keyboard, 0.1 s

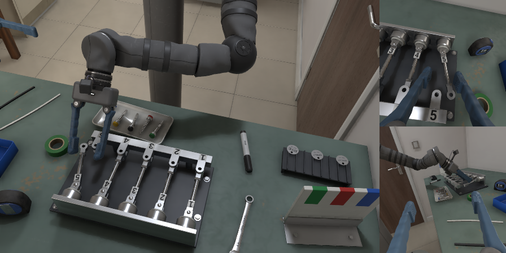R -478 580 774, 87 8 -48, -48 2 -87, 124. L -227 654 460, -16 70 -70, -97 0 23, 50. Camera 738, 3 77 64, 100 -4 0

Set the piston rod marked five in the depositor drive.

L> d10 f3 s2
